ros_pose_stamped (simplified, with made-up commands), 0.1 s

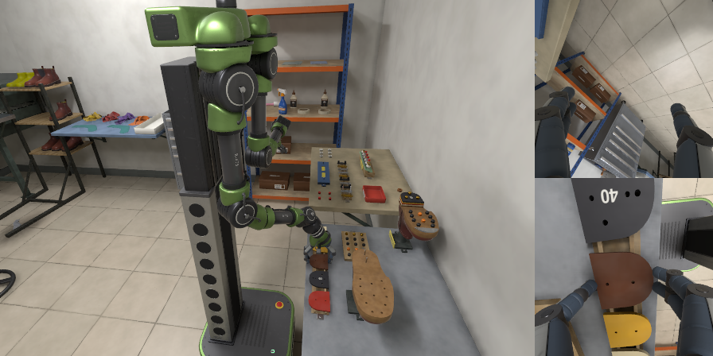R 350 -14 785, 0 0 -100, -100 -1 0, 76, tips 0 -46 145, 12 46 147, -12 47 147. L 83 564 1004, -2 48 -88, -70 -63 -33, 126, tips 0 75 145, 12 -74 147, -12 -74 147. Base. Camera 306 -954 1703, -16 86 -48, 99 16 -3
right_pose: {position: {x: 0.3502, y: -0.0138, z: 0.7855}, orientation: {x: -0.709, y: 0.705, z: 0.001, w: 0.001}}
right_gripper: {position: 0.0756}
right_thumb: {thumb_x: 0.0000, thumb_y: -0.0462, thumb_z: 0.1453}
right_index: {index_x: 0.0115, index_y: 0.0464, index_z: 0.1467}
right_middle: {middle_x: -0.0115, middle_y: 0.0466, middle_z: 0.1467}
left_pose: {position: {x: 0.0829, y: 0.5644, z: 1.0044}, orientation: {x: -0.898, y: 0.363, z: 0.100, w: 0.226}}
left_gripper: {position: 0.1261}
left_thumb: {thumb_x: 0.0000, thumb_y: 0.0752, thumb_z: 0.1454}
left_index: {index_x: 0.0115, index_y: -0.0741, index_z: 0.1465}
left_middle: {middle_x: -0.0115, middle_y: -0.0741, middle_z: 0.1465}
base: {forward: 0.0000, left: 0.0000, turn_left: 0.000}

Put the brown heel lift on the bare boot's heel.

right_pose: {position: {x: 0.3502, y: -0.0134, z: 0.7826}, orientation: {x: -0.709, y: 0.705, z: 0.001, w: 0.002}}
right_gripper: {position: 0.0606}
right_thumb: {thumb_x: 0.0000, thumb_y: -0.0347, thumb_z: 0.1443}
right_index: {index_x: 0.0115, index_y: 0.0379, index_z: 0.1467}
right_middle: {middle_x: -0.0115, middle_y: 0.0379, middle_z: 0.1467}
left_pose: {position: {x: 0.0826, y: 0.5644, z: 1.0044}, orientation: {x: -0.898, y: 0.363, z: 0.100, w: 0.226}}
